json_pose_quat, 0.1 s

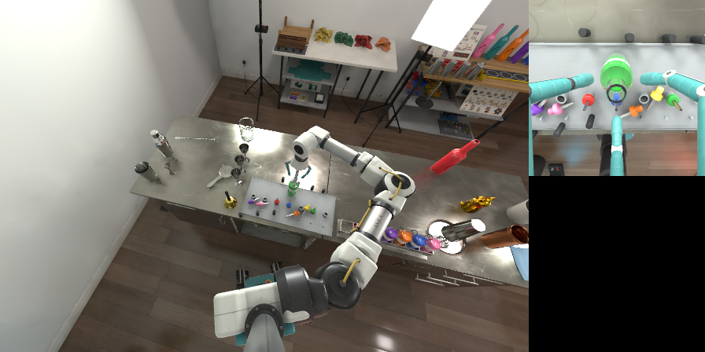R 530 -272 196, 0 0 -100, -82 -57 0, 66, tips 0 -39 199, 34 20 199, -34 20 200. Base. Camera 40 -22 1148, 49 -8 -87, -17 -98 0
{"arm": {"position": [0.530, -0.272, 0.196], "rotation": [0.001, 0.887, -0.463, 0.001], "gripper": 0.066, "thumb": [0.000, -0.039, 0.199], "index": [0.034, 0.020, 0.199], "middle": [-0.034, 0.020, 0.200]}, "base": [0.000, 0.000, 0.000]}

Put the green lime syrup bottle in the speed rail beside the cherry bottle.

{"arm": {"position": [0.530, -0.272, 0.150], "rotation": [-0.004, 0.885, -0.466, -0.001], "gripper": 0.067}}
